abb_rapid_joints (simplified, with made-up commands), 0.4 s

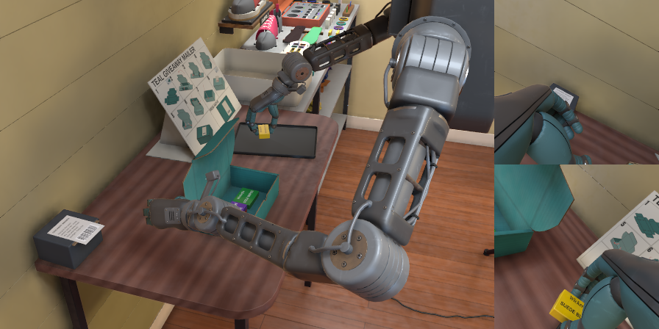R joints 17 64 -47 107 46 -37 18, 477 -295 944, 0 1 -100, 91 42 0, 28, tips 16 23 125, 20 66 125, 4 65 125, -13 64 121. L joints 7 55 -38 103 7 -12 115, 552 223 1013, 36 -79 -50, -91 -42 0, 31, tips 15 -24 124, 21 -70 125, 4 -70 125, -12 -70 122. Torso joints 612. Base. Camera 71 1099 1741, 26 -80 -54, -95 -30 -2
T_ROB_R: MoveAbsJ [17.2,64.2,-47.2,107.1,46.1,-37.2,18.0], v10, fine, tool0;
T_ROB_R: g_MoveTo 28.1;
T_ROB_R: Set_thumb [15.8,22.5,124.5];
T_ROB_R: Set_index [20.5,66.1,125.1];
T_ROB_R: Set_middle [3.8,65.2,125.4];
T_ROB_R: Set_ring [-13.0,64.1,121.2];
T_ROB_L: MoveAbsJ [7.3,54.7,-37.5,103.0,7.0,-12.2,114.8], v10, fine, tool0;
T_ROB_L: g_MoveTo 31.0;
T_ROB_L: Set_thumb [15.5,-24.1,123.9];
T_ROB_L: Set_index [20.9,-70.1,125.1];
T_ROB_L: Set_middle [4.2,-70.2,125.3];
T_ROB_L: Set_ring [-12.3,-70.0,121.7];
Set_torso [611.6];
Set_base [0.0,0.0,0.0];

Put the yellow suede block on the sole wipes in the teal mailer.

T_ROB_R: MoveAbsJ [10.0,51.5,-44.7,118.9,16.8,-57.7,46.1], v300, fine, tool0;
T_ROB_R: g_MoveTo 13.1;
T_ROB_R: Set_thumb [15.7,37.3,121.6];
T_ROB_R: Set_index [20.2,58.4,123.1];
T_ROB_R: Set_middle [4.6,60.4,123.7];
T_ROB_R: Set_ring [-12.8,61.8,120.5];
T_ROB_L: MoveAbsJ [7.2,54.6,-37.3,103.0,6.9,-12.1,114.8], v10, fine, tool0;
T_ROB_L: Set_thumb [15.6,-23.7,124.5];
T_ROB_L: Set_index [20.7,-70.3,125.1];
T_ROB_L: Set_middle [4.2,-70.1,125.2];
T_ROB_L: Set_ring [-12.1,-69.4,121.7];
Set_base [0.0,-0.1,0.0];
